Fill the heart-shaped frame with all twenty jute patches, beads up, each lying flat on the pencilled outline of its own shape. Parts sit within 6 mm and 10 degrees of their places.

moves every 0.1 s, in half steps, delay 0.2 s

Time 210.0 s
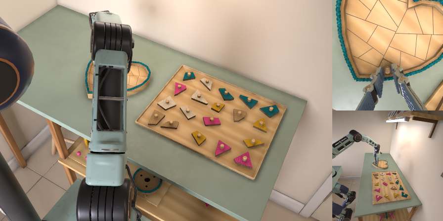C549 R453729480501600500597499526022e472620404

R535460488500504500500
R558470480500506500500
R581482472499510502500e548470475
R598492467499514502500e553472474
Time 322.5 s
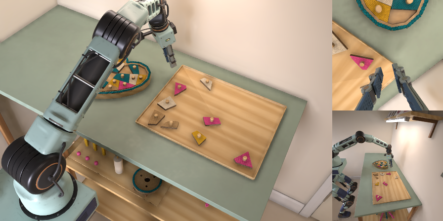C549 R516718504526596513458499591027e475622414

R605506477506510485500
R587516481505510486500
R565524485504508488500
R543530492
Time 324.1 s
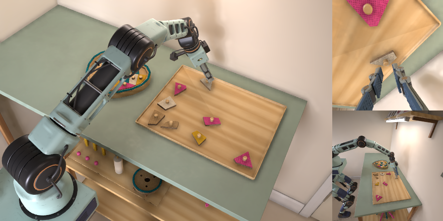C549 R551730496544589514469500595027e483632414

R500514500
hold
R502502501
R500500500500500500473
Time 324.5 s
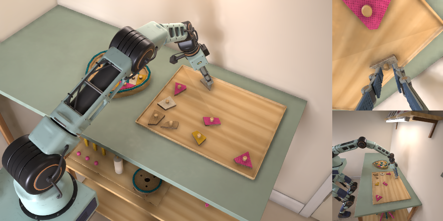C549 R551734496544589514469500595027e483634415

hold
hold
hold
hold
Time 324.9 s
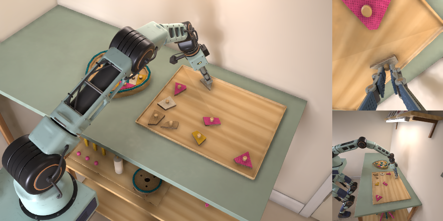C549 R551734496544589514469500595013e483634415

hold
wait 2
R500490500
R500476500
R493462500500506500500
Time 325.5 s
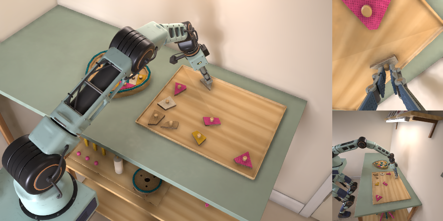C549 R551734496544589514469500595013e483634415

R482452497500512500500
R461446496500524500500
R441450492500536500500
R423462491500552500500
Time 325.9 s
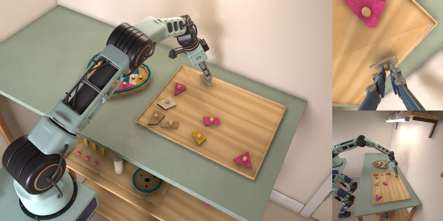C549 R549726496545589513473499596013e481629414

R407476489499564502500
R395490488497568500500
R391498488497572500500
R389502489497572500500
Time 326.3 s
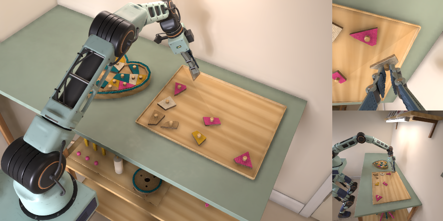C549 R533717494546589497509499600013e470625419

R392502489499572502500
R391502488499574502500
R389502487499574502500
R389504487497574500500
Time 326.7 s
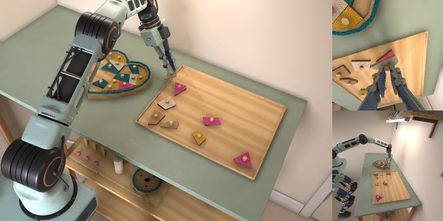C549 R510717492538589474558499581013e459632428

R393502485497572500500
R390504485499574502500
R391502483500574503500
R391502483500572503500
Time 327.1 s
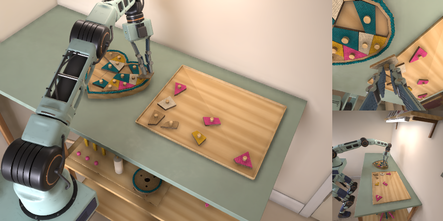C549 R486717489519588457592499539013e453641434

R394500483499572504500e505464486
R396502484498572503500e508456479
R398502484499572502500
R409504486500562503500
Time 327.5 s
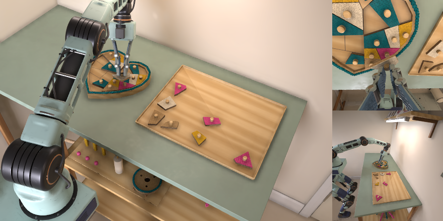C549 R463717485495588453599499486013e451637433

R427508489500552503500
R450516494502536501500
R470522498502522501500
R484520498500512503500
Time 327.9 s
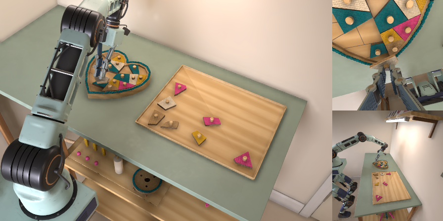C549 R443718482474588460583499444013e451626428

R496516499
hold
hold
hold
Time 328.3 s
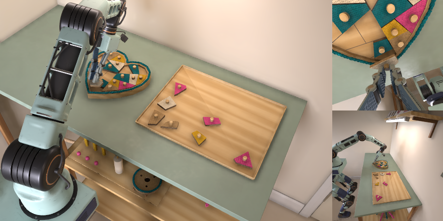C549 R439722482469588464576500435013e451624427

R501504498501500498500
R501510498
R500514500
R500518500
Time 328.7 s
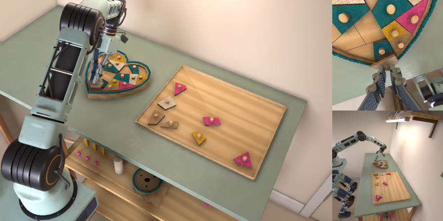C549 R439723482470588464576500435013e451624427

R500518500
R500518500
R500516500
R500514500
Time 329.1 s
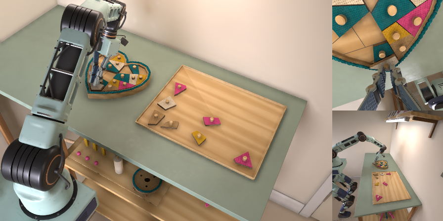C549 R439727482470588464576500435013e451625427

R500510500501500498500
R500508500
R500504500
hold
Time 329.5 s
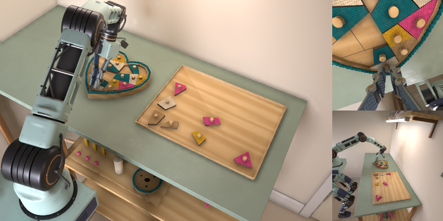C549 R439729482470589464576500435013e451627428

R500504500
hold
R500504500498500499510
R500504500498500499509
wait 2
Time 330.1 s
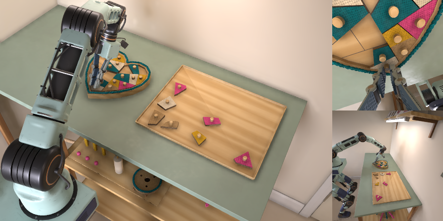C549 R439729482470588464576499435014e451627428

R500498500
R500492500
R501482498
R504468498502498501500
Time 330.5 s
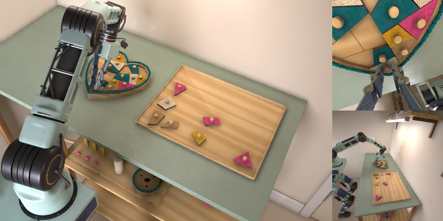C549 R439730482471588464576499435022e451627428

R511460498503496500504
R530460492505490496500
R551466487507482493500
R574478482510472493500
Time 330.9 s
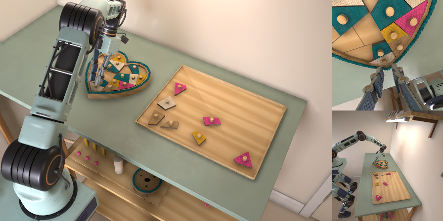C549 R441723481472589465578500437025e451623426

R594492476514464491500
R611498472520460490500
R620498470521456491500
R623500473521456491500
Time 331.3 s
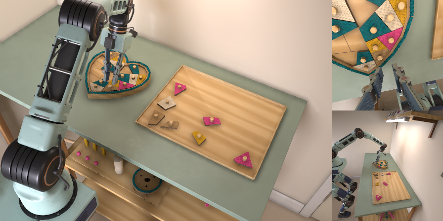C549 R459719477485594469590500456026e454616421

R625502474522456494500
R624500476522456496500
R618502476524458498500
R603512480521464498500
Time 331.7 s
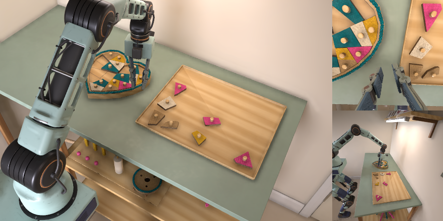C549 R486719471497598483599501488026e461608410

R586520483516470499500
R560530489510478500500
R535532493507486500500
R515528496
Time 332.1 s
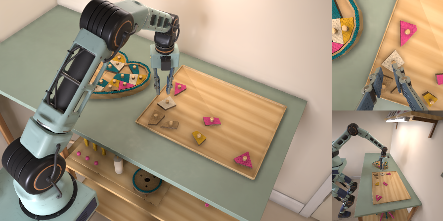C549 R507722467500600497599500514026e472606401

R506520499
R502510501501500498500
hold
hold
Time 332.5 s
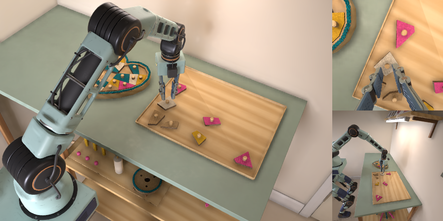C549 R510727466500600499598500518026e476609401

hold
R499506502
R499512502
R500518500
R500522500
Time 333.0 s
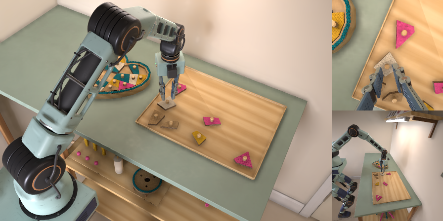C549 R510728466500600499598500518026e476609401

R500522500
R500520500
R500512500
R500508500
